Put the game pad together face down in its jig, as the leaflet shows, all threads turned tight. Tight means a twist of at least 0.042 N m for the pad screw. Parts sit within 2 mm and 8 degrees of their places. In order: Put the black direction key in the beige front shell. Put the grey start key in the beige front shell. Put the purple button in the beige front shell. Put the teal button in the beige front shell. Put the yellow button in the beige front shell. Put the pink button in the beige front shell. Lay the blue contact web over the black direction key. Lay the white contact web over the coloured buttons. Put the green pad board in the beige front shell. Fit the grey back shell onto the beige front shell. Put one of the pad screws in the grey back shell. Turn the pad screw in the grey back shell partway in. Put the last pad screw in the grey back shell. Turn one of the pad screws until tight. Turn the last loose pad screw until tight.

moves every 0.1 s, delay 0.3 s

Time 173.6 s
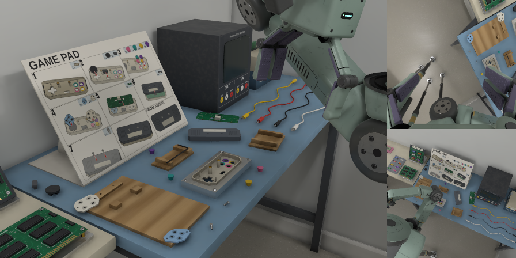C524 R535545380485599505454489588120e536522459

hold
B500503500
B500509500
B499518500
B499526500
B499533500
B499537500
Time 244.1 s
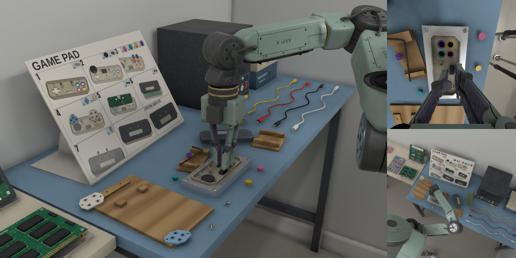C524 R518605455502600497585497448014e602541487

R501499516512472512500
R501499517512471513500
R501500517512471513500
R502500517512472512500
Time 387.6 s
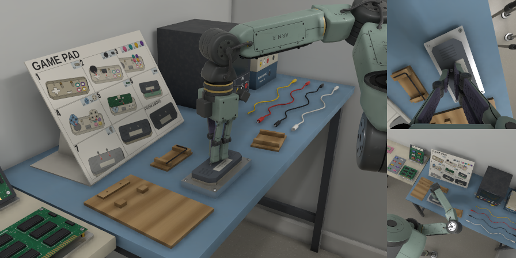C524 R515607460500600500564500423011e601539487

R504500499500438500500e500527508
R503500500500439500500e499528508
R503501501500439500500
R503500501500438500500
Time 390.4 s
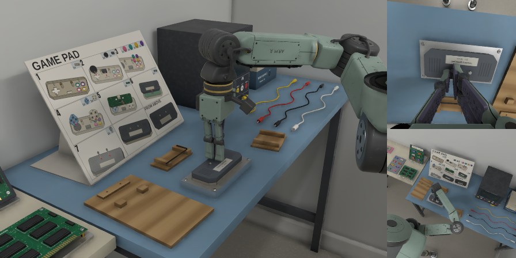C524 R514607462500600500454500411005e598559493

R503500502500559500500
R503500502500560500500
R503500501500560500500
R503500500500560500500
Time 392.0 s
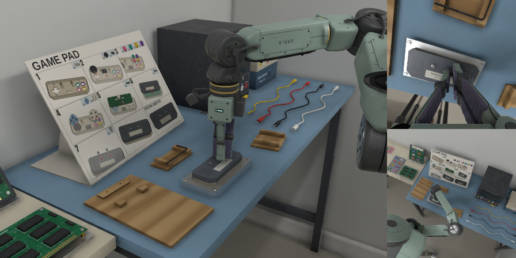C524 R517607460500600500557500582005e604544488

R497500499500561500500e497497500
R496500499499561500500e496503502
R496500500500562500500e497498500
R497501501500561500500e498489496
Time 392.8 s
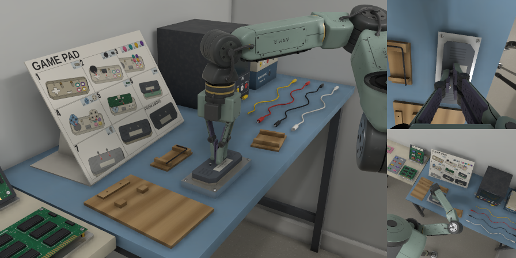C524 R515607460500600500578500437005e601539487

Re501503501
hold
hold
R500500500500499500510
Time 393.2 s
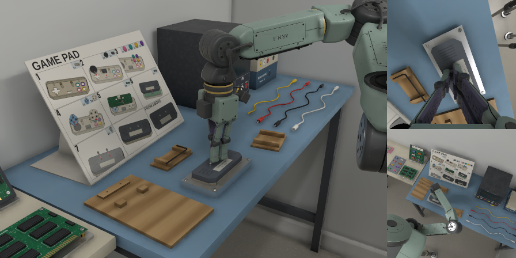C524 R514607460500600500554500416005e601537486

R500499500500496500505
R501499499500476500500
R502499498500453500500
R503500498500440500500
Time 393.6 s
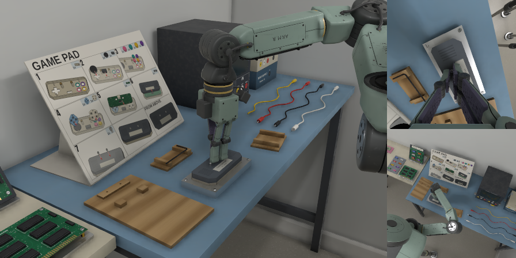C524 R514607460500600500558500418011e601538486

R503500498500439500500e499525509
R504500499500439500500
R503500500500440500500
R503500501500440500500
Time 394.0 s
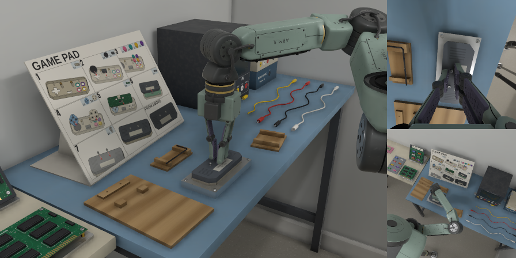C524 R516607460500600500597500477011e601546490

R503500501500438500500e499525506
R503500502500438500500
R502501503500438500500e501511502
R502500503500439500500e504502500
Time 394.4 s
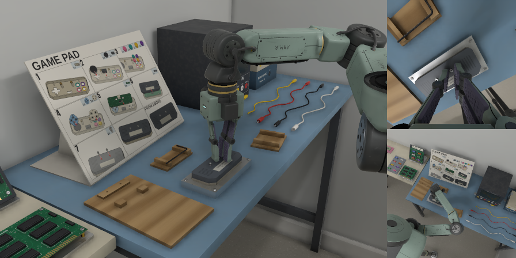C524 R517607460500600500581500559011e601556492

R501500503500439500500
R500500504500439500500e502497499
R499501504500438500500e502499500
R499500503500439500500e501499500
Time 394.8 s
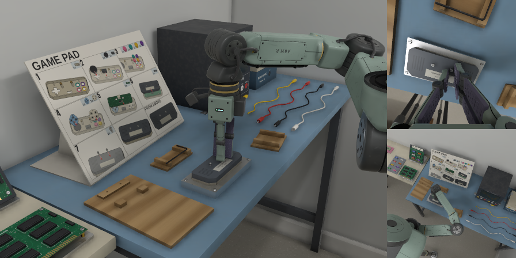C524 R518607461500600500507500600011e601560493

R498500502500439500500e499499500
R497500503500438500500
R497499502500439500500e498497500
R496500501500438500500e496497500
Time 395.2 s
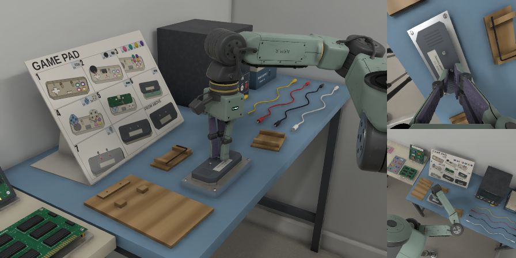C524 R517607462500600500428500569011e601559492

R497500500501439500500e496505502
R497500499500438500500e497501501
R496500499500440500500e496497500
R497501498500438500500e497502501
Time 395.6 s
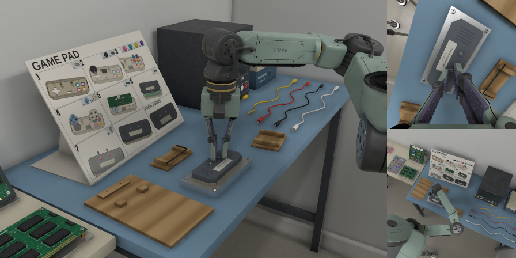C524 R516607463500600500401500488011e600560493

R497501498500443500489e498497500
R499501498500463500500
R500500499
hold
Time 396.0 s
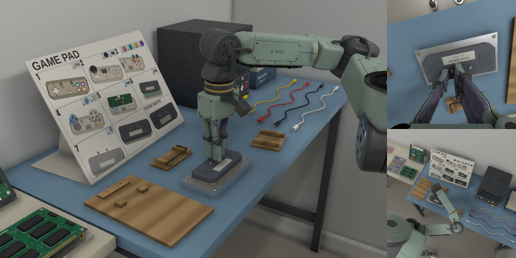C524 R515607462500600500443500418009e598560493

R500500501500500500500
hold
R500500500500504500500
R501500501500524500500
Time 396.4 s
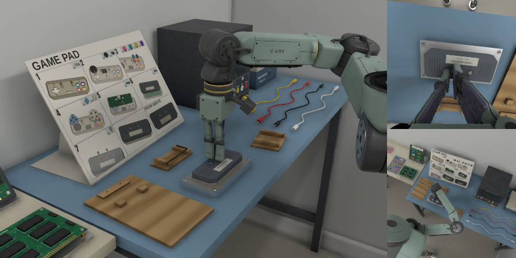C524 R515607462500600500455500411005e598559493

R502500502500547500500e506483496
R502500502500559500500
R503500502500560500500
R504500501500561500500
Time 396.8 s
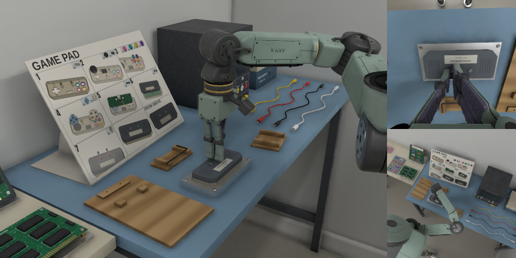C524 R515607462500600500428500431005e600556492

R504500501500562500500
R503500499500560501500
R503500499500561500500e504488495
R503500498500562500500e504493497
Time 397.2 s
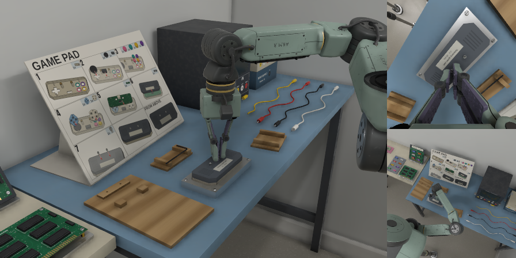C524 R516607463500600500400500510005e602547490

R502500498500561500500e502503501
R502500497500562500500e502498499
R501500497500560500500e500503501
R500500496500562500500e500496499
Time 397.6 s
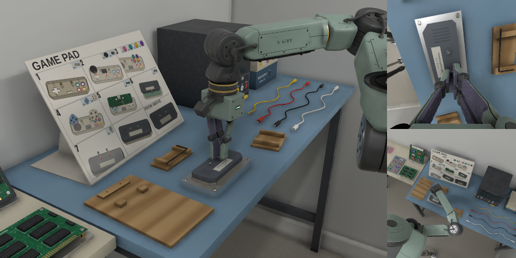C524 R517607462500600500444500583005e604544488

R500500496500561500500e500503502
R499500497500562500500e499497500
R498500497500562500500e497503502
R497500497500562500500e498497500
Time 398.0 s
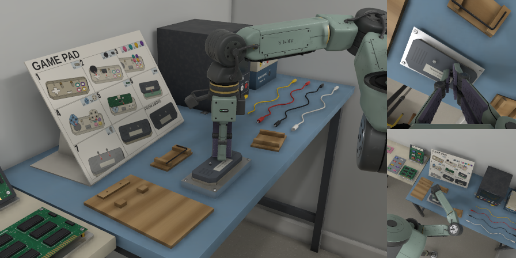C524 R518607461500600500526500597005e604544488

R497500498500562500500e496504502
R497500499500561500500e497498500
R497500500500561500500e496504502
R497500500500560500500e497496499
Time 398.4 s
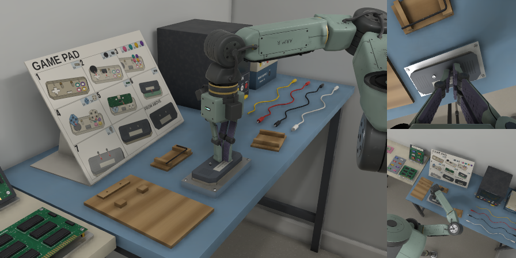C524 R517607460500600500591500541005e602544488

R497500501500561500500
R497500502500562500500e499481493
R497500502500558500500e499496499
R498500502500537500500
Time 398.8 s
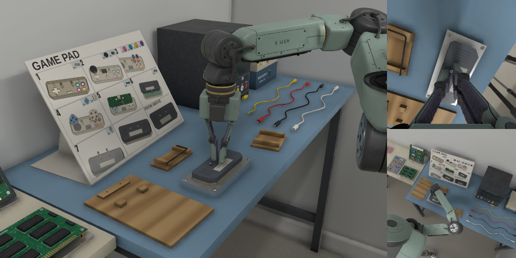C524 R515607460500600500591500458005e601541488

hold
hold
R500500499500500500500
hold
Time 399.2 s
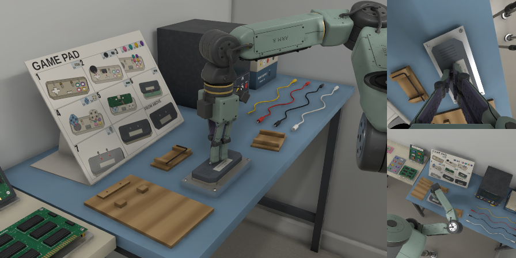C524 R514607460500600500555500416005e601540487

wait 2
R500499500500500500510
R501499500500496500505
R501499499500477500500e501512505
R502499499500455500500
R502500498500444500500
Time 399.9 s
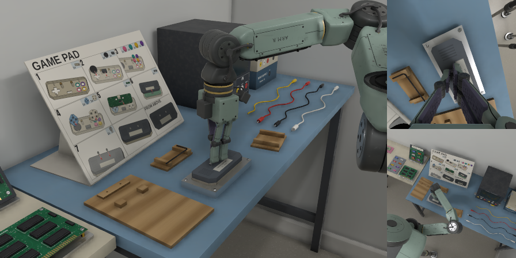C524 R515607460500600500556500417011e601540487

R503500499500441500500
R503500499500441500500e499525507
R503500500500440500500
R503500501500441500500
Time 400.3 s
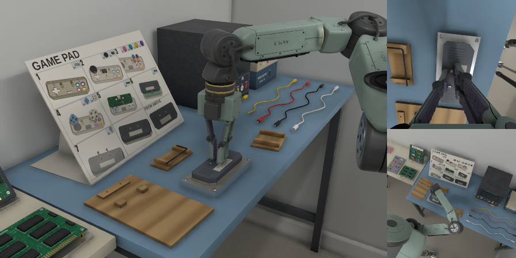C524 R516607460500600500599500484011e601548490

R504500501500441500500
R503500502500441500500
R502500503501441500500e502505501
R502500503500442500500
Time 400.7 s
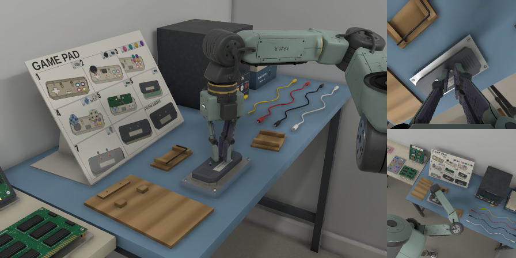C524 R517607460500600500584500554011e601557492

R502500503500441500500e503498499
R500501503500442500500e503496499
R499500503500441500500
R499500503500441500500e500497499
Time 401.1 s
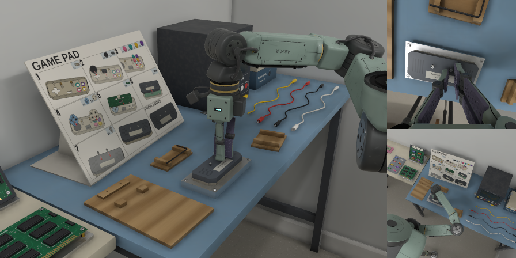C524 R518607461500600500505500600011e601560493

R498500503500441500500
R498500503500442500500e498503501
R497500502500440500500e498497500
R497501502500441500500
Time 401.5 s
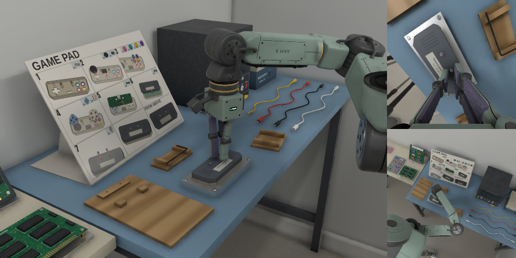C524 R517607462500600500438500578011e601559492

R497502501500445500489
R498502500500465500500
R499501500500486500500
hold
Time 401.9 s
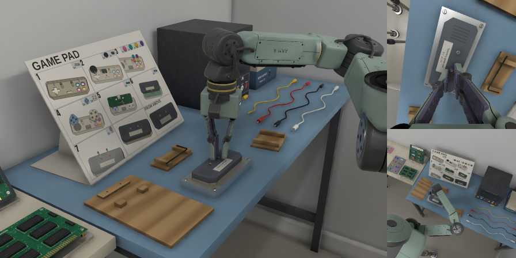C524 R516607463500600500400500500009e600561493

hold
hold
R500500500500504500500
R502500499500524500500
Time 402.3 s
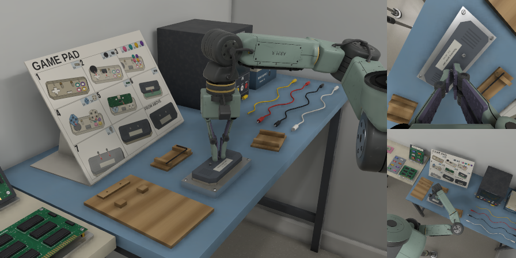C524 R516607463500600500400500494005e599562493

R503500499500546500500
R503500499500557500500
R503500498500560500500
R503500497500561500500
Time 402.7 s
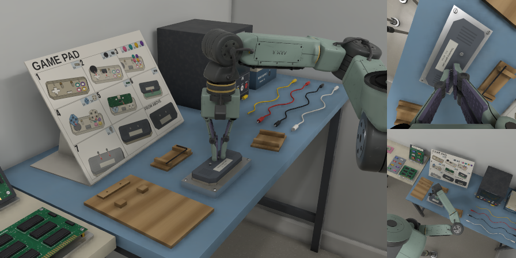C524 R517607463500600500407500536005e601560493

R502500497500561500500
R501500497500560500500
R500500497500560500500
R500500497500559500500
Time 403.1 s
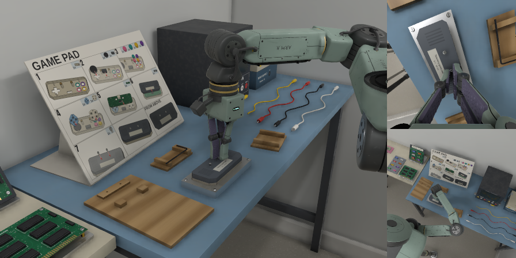C524 R518608462500600500457500590005e603551490

R499500497500560500500e499491497
R498500497500560500500e497496499
R498500497500560500500e496503502
R497500498500561500500e496498500
